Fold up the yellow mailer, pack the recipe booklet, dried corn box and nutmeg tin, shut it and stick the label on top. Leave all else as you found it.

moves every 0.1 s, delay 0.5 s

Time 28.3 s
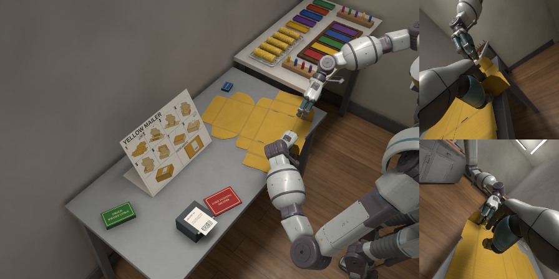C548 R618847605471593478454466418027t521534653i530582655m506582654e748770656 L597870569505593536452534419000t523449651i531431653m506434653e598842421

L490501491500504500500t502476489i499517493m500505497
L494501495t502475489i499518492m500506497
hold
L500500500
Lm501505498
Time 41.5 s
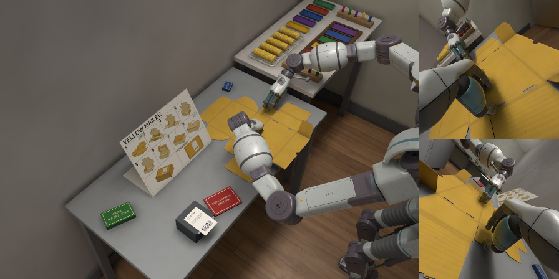C548 R583870641469593482443466425029t521532654i530582655m506582655e714788654 L557872583495600508439503421045t521475653i530409654m506410654e576823456

R494486495t501509498e500491503 Li500503500m500499500
R494488495t501509498e499492502 Lt500499500i500501500
R495494496t501510498e499496501
Lt500500501m500499500
Lt500501501
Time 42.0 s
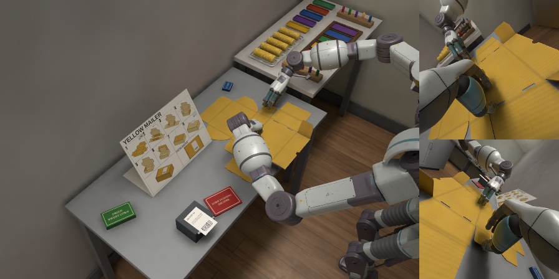C548 R582865640469593482443466425031t521530654i530582655m506582655e714787654 L556872583495600508439503421041t522473652i530410654m506412654e576823456

Rt501509499
R496502498 Li500500501
R494498494t501509499
R490493490t501509498 Li500499500
R487490486t501510498
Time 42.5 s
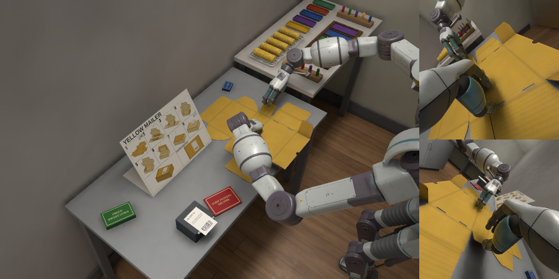C548 R581860639469593482443467425028t521533653i530582655m506582655e714784655 L556872583495600508439503421042t522473652i530411654m506411654e576823456

R484491483t500508499
R481494479t500507499i500499500m500499500 Lm500499500
R479500476t500503499i500498500m500498500e486502498
R477505474t500502500m500499500e483504497
R479510477t501502500i500496499m500498499e483505497 Li500501500
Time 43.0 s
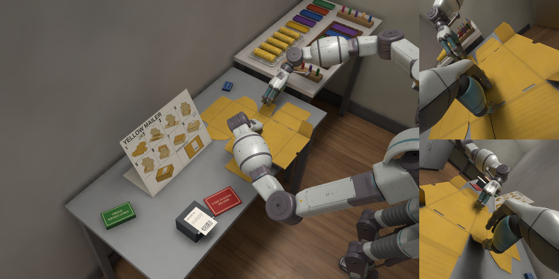C548 R579856636469593483443467425028t522533654i530582655m506582655e714782656 L556872583495600508439503421042t522473653i530411654m506410654e576823456

R481522480e483513494 Lt500501500m500501500
R484532485i500497499m500498499e483517493
R487536489t500501500i500498500e485519492 Lt500500501i500502500
R491534492e489517492 Lt500499500i500502500
R495524495t500502500i500498500m500499500 Lt500497500i500503500m500501500
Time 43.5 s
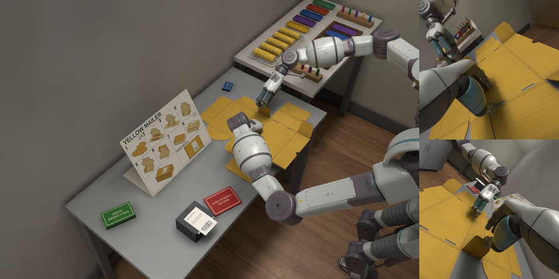C548 R570854624469593482443466425016t522543652i530580655m506580654e706782655 L556872583494600507439503421042t522472653i530410654m506410654e576823456

R497508498t500501500m500499500 Lt500498500i500503500
R498487499t500494502i500502501m500499501 Lt500499500i500502500
R497468500t500490502i500504501m500502501
R498455503t500489502e507475509 Lt500500501i500501500m500499500
R503455505t500496500i500501500m500501500e511473510
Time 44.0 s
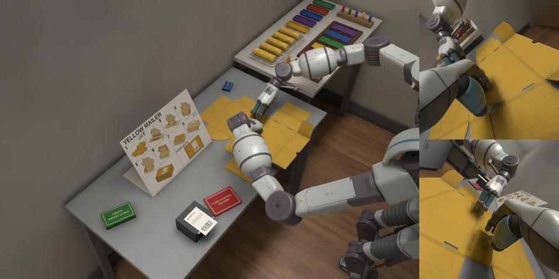C548 R565868618469593481443466425013t522544652i530576654m506578653e700790651 L556872583495600507439503421042t522472652i530410654m506411654e576823456

R514466504t500499500i500502500m500502500e520478509
R527480501t500502499i500501500m500501500e530485508 Lt500501500
R546489496t500500499i500502500m500502500e547487507 Lt500502500i500501500
R560492490e560485506
R567495485t500498500i500502500e564484503
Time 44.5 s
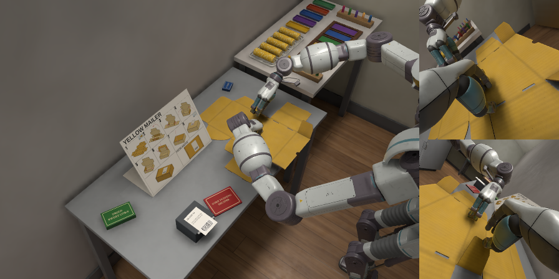C548 R565852619468593482443466425024t522534654i530579655m506579654e703782654 L556872583495600507439503421041t522472653i530410654m506411654e576823456

R566499481m500501500e562485500 Lt500498500i500502500
R566503478e561485496 Lt500497500i500503500m500501500
R565507476e558485493 Lt500496500
R555510479
R541515483 Lt500497500
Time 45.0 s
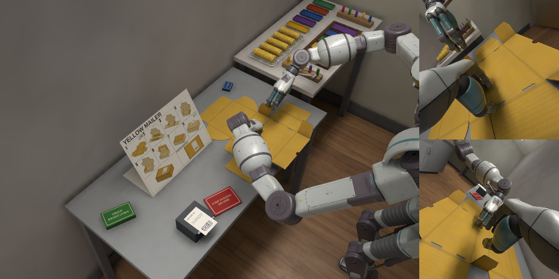C548 R586845616468593482443466425025t522535653i530581655m506581654e720775657 L556873583495600508439503421042t522473652i530410654m506410654e576823456

R522526490 Lt500498500i500502500
R507536494 Lt500499500m500499500
R498536496 Lt500500501i500501500
R495528496i500499500
R493514493t500501500m500499500 Lt500501501
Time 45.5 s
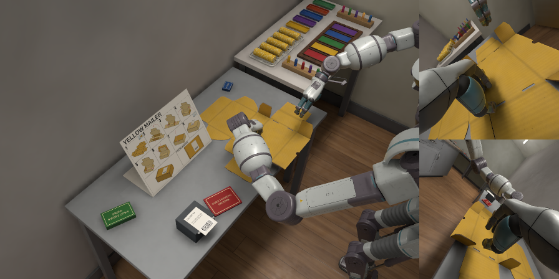C548 R620847605468593482443466425027t521534653i530582655m506582654e753767655 L556872583495600508439503421041t522472652i530410654m506411654e576823456

R491503490e490500503
R488496488t500503500i500498500
R486494486t500501500m500499500
R485496484t500502500
R484498483t500506498i500496498m500498499 Lt500502500i500500501
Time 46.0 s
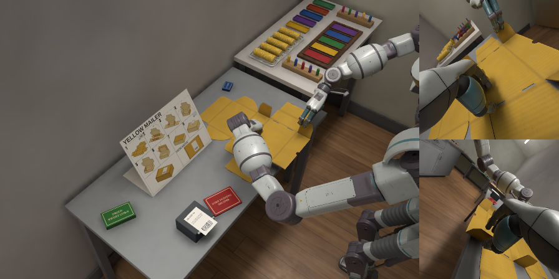C548 R621861601468593481443466425027t521534653i530581655m506582654e750773655 L556872583495600507439503421042t522472653i530410654m506410654e576823456

R483503482t501514496i500491497m500496498
R483509482t501515496i500491497m500495498
R484519483t501506499i500497500m500498500 Li500499500
R487526486t500496501i500503501m500500501e478513500 Lt500498500i500502499m500502500
R491525491t499495502i500503502 Lt501489499i500508499m500505500
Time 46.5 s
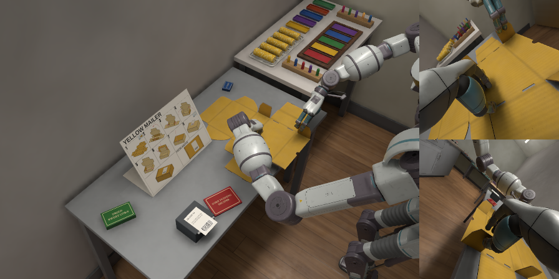C548 R616859594469593482443466425024t522536653i530579655m506580654e745772656 L556872583494600507439502421042t522473653i530410654m506410654e576823456

R495517496t499497501i500500501m500499500 L498513499t502479496i500515497m500509498
R498501499t500501500i500498500 L498508499t502472493i500520495m501510497
R498484500t500502500m500498500 L498500499t502476494i500518496
R498464502t500500501i500500499m500499500 L501487501t501489497i500504499m500501500
R501453503t500495502i500504501m500502501e510473504 L500473499501500500500t500498501i500501501m500503501
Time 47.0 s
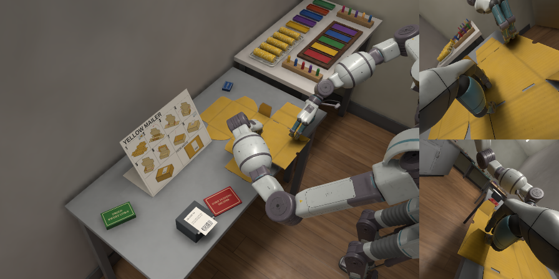C548 R609867585469593481443466425010t522545651i530574653m506577654e733779656 L556873583495600508439503421041t522473652i530410654m506412654e576823456

R500460505t499488502i500510502m500507501e506477503 L501465493503500499500t499500502i500502501m500504501
R494477508501500498500t500486501i500513502m500511501e498487502 L503464487506500497500t498517506i500490504m500496502
R492493507t500486500i500513500m500512500 L502478488505500497500m500495502
R494499504501500499500t500491500m500508500 L500493494
Ri500504500
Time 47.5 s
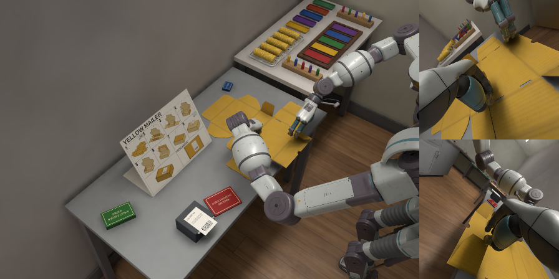C548 R608856586469593481443466425010t522544652i530573653m506576654e735773657 L556868583495600508438503421005t523449647i530428651m506421652e575822455

hold
hold
hold
hold
R479504512503500496500 L506482479509499495500
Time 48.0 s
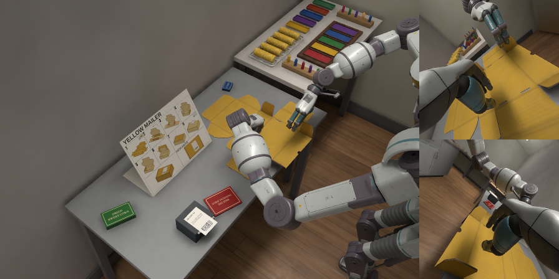C548 R606850588470594483443468425041t521527653i530589654m506589654e734770658 L557858579498599514439509422027t521466653i530418655m506418654e574821449

R459508525506500493500 L514466459517498490500
R444512533509499490500e437498502 L518467445517498490500
R443519532510499489500t500499500i500501500m500501500e431497498 L523480447513499492500
R448530531511500489500e432500494 L529494451
R459541527510500490500e440507490 L533503456
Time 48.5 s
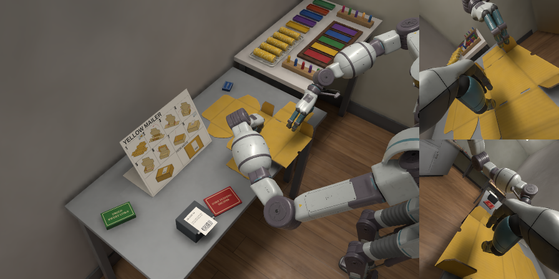C548 R604850590471594484442470424042t521527653i530589655m506589654e732770658 L558855578500599517439514422028t521466653i530418655m506418654e575821446

R477540517507500493500e460510491 L531509462
R490531507e480510494 L526508468
R498523501 L516505480
R500519500
R500515500
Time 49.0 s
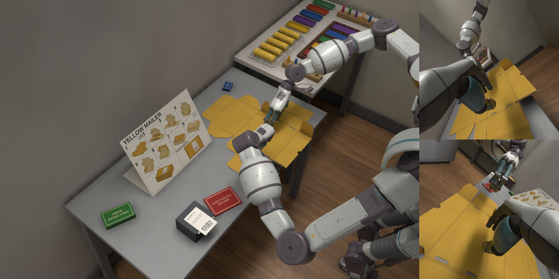C548 R579863605489599499440492421043t521526653i530590655m506590655e700771656 L571846553508593535443534425028t521466653i530418655m506418654e585826413

R501518500
R501518500
Ri500501500
hold
hold
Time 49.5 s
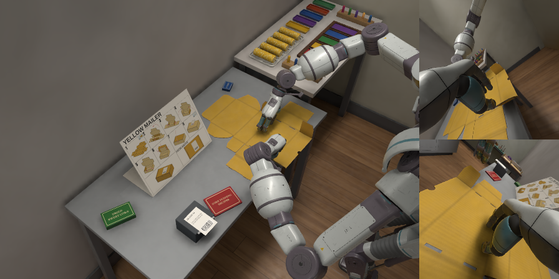C548 R576871607491600503439497421044t522526653i530590655m506590655e694774654 L579848544509593536443534425028t521466653i530418655m506418654e589826403

R501518501499499501500
Rt500501501i500502500
L497501503
L496501504
Ri500502501
L497501503
hold
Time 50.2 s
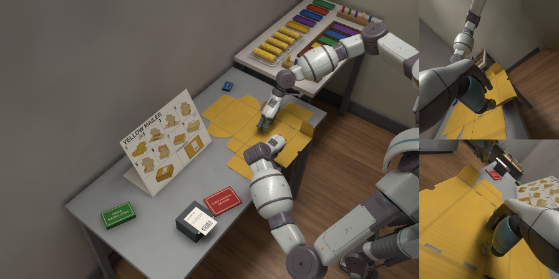C548 R576871607492600504439498421044t522525653i530589654m506590655e694774654 L579848544509593535443534425028t521466653i530418655m506418654e589826403

hold
L500513504500501500500
L502525506
L505534507500502499500
Rt499501501 L504531508500502500500t500499500
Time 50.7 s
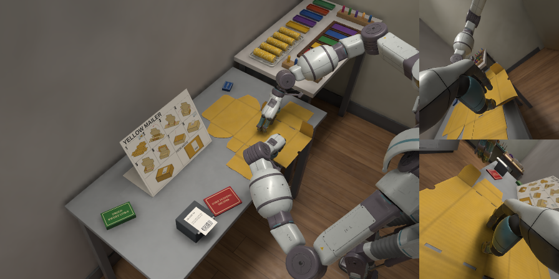C548 R576871607492600504439498421044t522525653i530590654m506590655e694774654 L578848544509593535443534425028t521466653i530418655m506418654e589826404

Ri500503501 L505521509
L506510511i500501500m500501500
L507501512
L508497514t500499500i500502500
Rt499500500 L510495516t500496499
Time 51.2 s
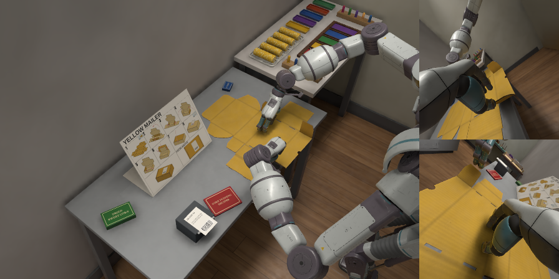C548 R576871607492600504439498421044t522526653i530590654m506590655e694774654 L580858546510593535442535426028t521466653i530418655m506418654e592831406

Ri501504500 L512495518t500497500m500501500
L513498520i500501500
L513503521t501493499i500504499m500502500
L514510522t501487497i500508498m500503499e501507516
L514517521t501493498i500504499m500502499
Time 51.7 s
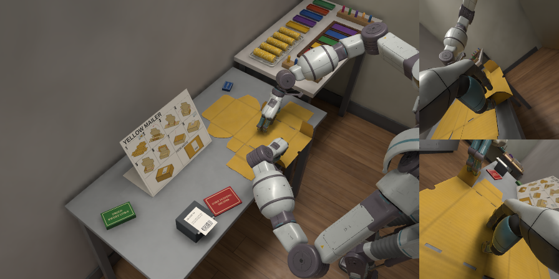C548 R576871607492600504439498421043t522526654i530590655m506590655e694774654 L584860551510593535441534427026t521466653i530419655m506419654e592833410

L510525516t500497499i500502500m500502500
L506529510
Rt498499500i500503501 L501520506t500499500i500501500
L499503503t499507502i500497501
L499480502t499508502m500499500
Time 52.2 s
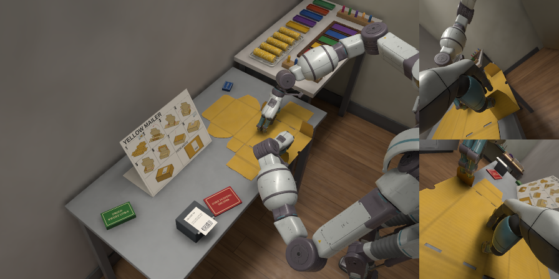C548 R576871607492600504439499421044t522526653i530590654m506590655e693774654 L592861561510593535441534427013t522457652i530425653m506421654e592836419

Ri500504501 L498462501t499511502i500495501m500498500
L489453498t500508501
L479456493t500502500
Rt498500501i500504501 L468470489i500498500m500498500
L458485489
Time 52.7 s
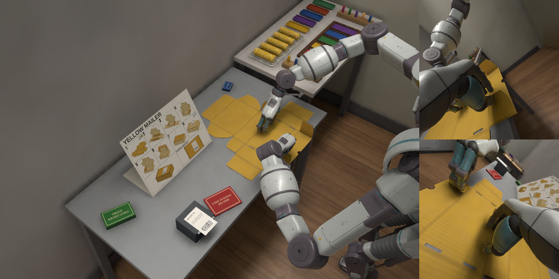C548 R576871607492600504439498421044t522525653i530590654m506590655e694774654 L595868565510593535441534427013t522458652i530425654m506423654e594839421

L444495492
L434498496t500501500i500499500m500499500
L431500503i500499500m500499500
Rt498499500 L435503510e482487526
Ri500505501 L438511520e483489536
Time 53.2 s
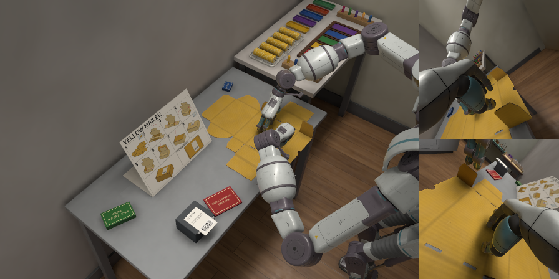C548 R576871607492600504439498421044t522526653i530590655m506590655e694774654 L586848561510593535441534427025t521465653i530420655m506420654e587831419

L439520526e486491545
L445531530e490493550
L451536529e493493549
L466538523e497497539
L479535516e500501526
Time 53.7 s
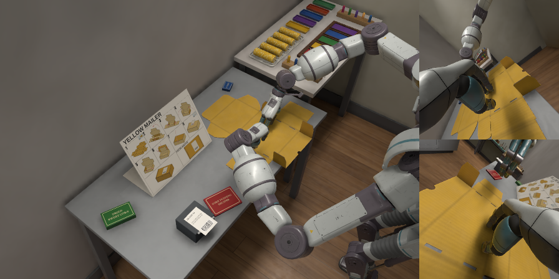C548 R576871607492600504439498421044t521526653i530590655m506590655e694774654 L555847560511593536441535427027t521466653i530419655m506419654e578825430

L490533510
Rt498499501 L494529508
Ri501506501 L498521509
L501513509500500500500
Ri501506500 L504506510
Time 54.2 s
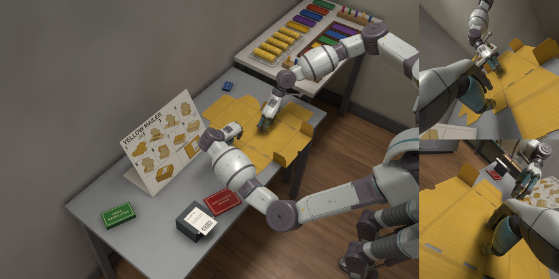C548 R576871607492600504439498421044t521526653i530590655m506590655e694774654 L533859572512593536441535427027t521466653i530418655m506418654e575822449

L505504510
L504502508
L502501506
L501499504
Ri500503501 L500496504t501497499
